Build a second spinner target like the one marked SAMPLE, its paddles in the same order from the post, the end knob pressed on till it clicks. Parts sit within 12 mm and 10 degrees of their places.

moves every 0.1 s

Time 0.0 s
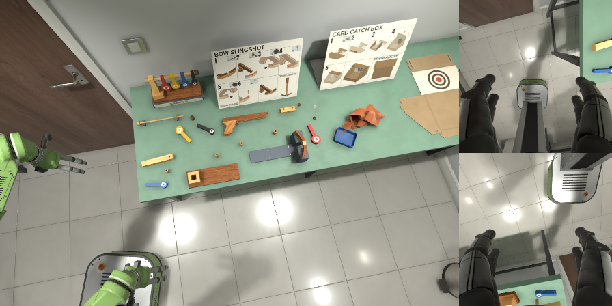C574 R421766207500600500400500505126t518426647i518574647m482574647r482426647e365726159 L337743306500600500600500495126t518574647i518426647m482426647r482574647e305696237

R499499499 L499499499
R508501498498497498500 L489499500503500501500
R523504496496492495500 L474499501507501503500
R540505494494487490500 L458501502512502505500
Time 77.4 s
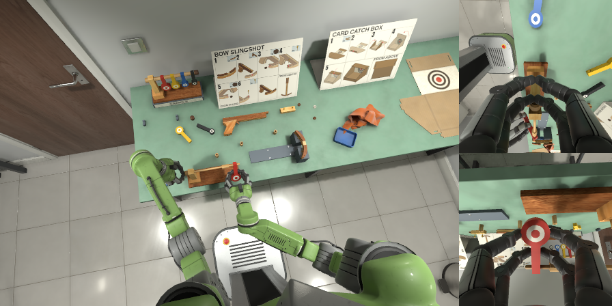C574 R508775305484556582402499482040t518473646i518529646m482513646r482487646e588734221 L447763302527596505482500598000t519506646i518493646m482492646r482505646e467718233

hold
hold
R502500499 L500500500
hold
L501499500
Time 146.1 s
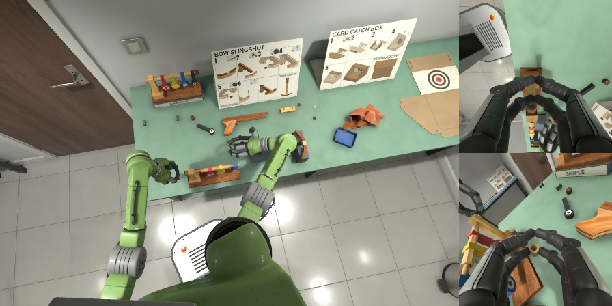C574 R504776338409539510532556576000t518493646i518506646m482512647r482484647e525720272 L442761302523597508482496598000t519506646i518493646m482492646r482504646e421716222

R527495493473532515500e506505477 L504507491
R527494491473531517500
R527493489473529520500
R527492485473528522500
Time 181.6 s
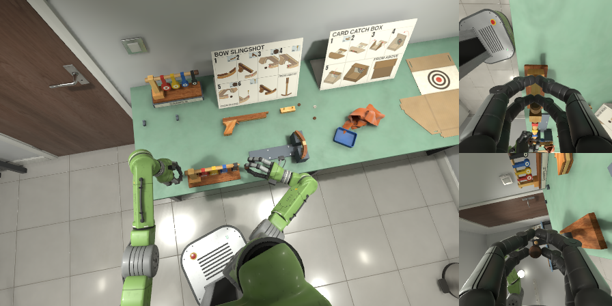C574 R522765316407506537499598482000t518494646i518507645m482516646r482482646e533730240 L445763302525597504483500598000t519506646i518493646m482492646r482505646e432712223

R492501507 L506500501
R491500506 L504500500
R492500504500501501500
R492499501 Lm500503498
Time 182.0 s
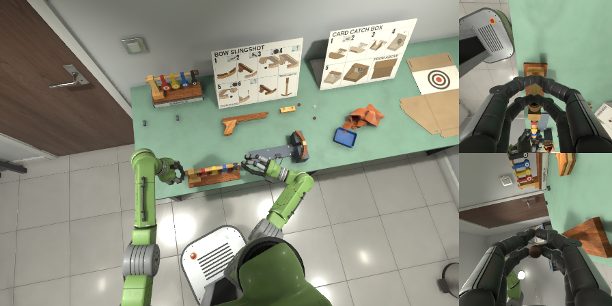C574 R519766318407505537498598482000t518494646i518507645m482516646r482482646e533731240 L446763302525597504483500598000t519506646i518493646m482492646r482505646e433712223

R493499499
R494498498
R494499498
R495499498 Lr500497498
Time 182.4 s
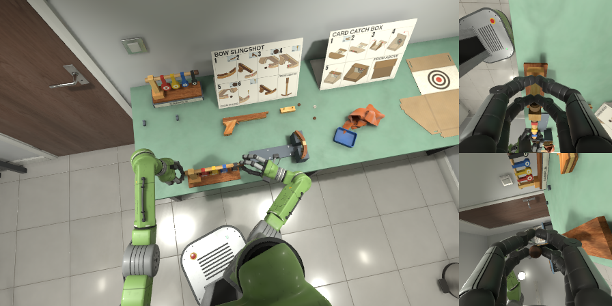C574 R517766318407505537498598482000t518494646i518507646m482516646r482482646e531731239 L446763302525597504483500598000t519506646i518493646m482491645r482504646e433712223

R496499498
R498499498
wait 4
R499499498
hold
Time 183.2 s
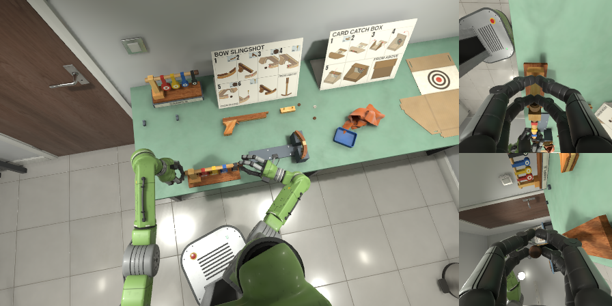C574 R516766318407505537498598482000t518494646i518507645m482516646r482482646e531732239 L446763302525597504483500598000t519506646i518493646m482492645r482505646e433712223

Li500504499
hold
hold
Li500504498
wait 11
Li500503499
hold
hold
hold
Ri500497499
Rt500497500i500502500m500499500r500501500
Rt500489500i500510501m500503500r500498500 Lm500504499
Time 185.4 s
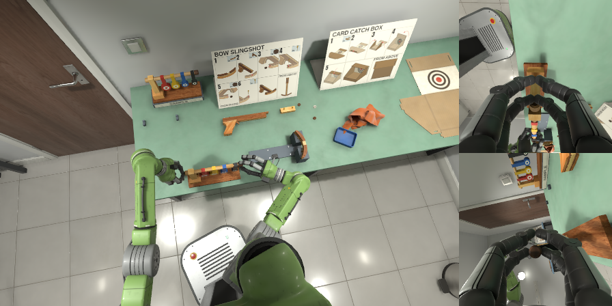C574 R516766318407505537498598482000t518492646i518508646m482517646r482482646e530732238 L446763302525597504483500598000t519506646i518493646m482492645r482505646e433712223

Rt500485501i500515501m500506501r500495501
Rm500506501
Rm500504500 Lr500496499
hold
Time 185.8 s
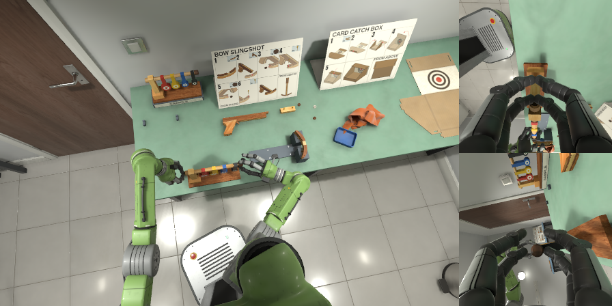C574 R516766318407505537498598482027t518478647i518522647m482522647r482478647e530732238 L446763302525597504483500598000t519506646i518493646m482492646r482505646e433712223

hold
R501499499
R506499499
R511499500
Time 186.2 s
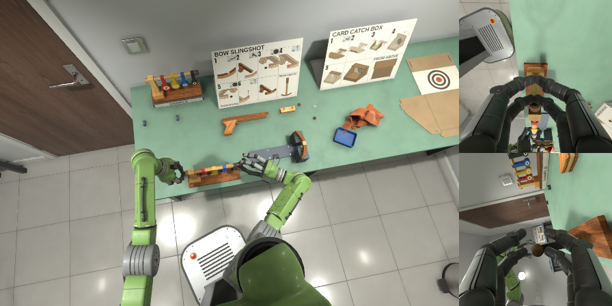C574 R517766318407505537498598482028t518478647i518522647m482523646r482478647e531731239 L446763302525597504483500598000t519506646i518493646m482492646r482505646e433712223

R513499501
R512499502
R508499501
hold
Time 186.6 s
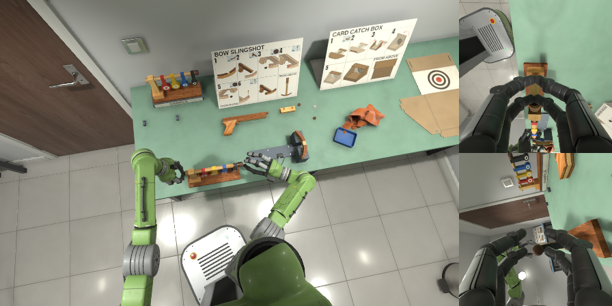C574 R522766319407505537498598482028t518478647i518522647m482523646r482478647e534731242 L447763302525597504483500598000t519506646i518493646m482492646r482505646e433712223

hold
R499499498
hold
Rt500505500i500497500m500497500r500504500 Lm500503499
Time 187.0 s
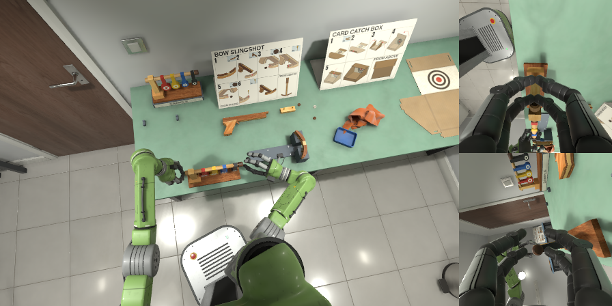C574 R522766319407505537498598482028t518478647i518522647m482523646r482478647e534731242 L446763302525597504483500598000t519506646i518493646m482492646r482505646e433712223

Rt500506500i500495500m500496500r500505500
Rt500506500i500495500m500496500r500506500
Rt500506500i500495500m500496500r500506500
Rt500506500i500495500m500496500r500506500 Lr500497498
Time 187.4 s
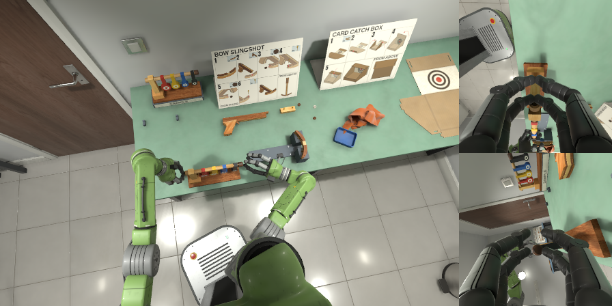C574 R522766319407505537498598482014t518486647i518516647m482518646r482484647e534731242 L446763302525597504483500598000t519506646i518493646m482491646r482504646e433712223

Rt500506500i500495500m500496500r500506500
Rt500506500i500495500m500495500r500506500
Rt500506500i500495500m500495500r500506500
Rt500505500i500495500m500495500r500506500
